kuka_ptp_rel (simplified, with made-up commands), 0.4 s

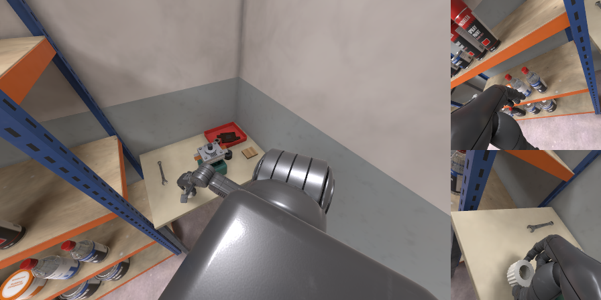R joints -12 15 2 116 14 -67 1, 364 -265 51, 0 0 -100, 100 6 0, 27, tips 15 17 124, 15 73 125, 6 45 63, -10 42 56, -22 42 51. L joints -11 6 -3 136 5 -87 3, 329 198 143, 0 0 -100, -100 8 0, 96, tips 15 12 123, 21 -106 124, 4 -106 125, -13 -107 122, -28 -104 102. Torso joints 386. Base. Head -58 47. Camera 31 -68 717, 36 -57 -74, -85 -53 0

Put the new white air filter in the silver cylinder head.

R: PTP_REL {A1 4.44, A2 0.10, A3 0.87, A4 10.09, A5 -0.99, A6 -14.33, A7 4.16}
R: GRIP(11.9)
L: PTP_REL {A1 0.01, A2 -0.02, A3 -0.05, A4 0.01, A5 -0.06, A6 -0.02, A7 0.01}
